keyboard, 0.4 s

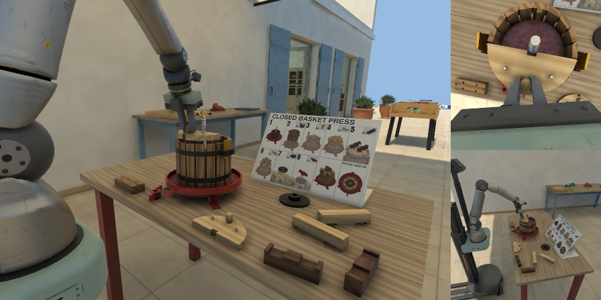R -117 123 820, 13 95 28, 90 0 -43, 19. Base. Camera 361, 0 23 97, 100 -1 0

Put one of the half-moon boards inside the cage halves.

> d2 w2 x19
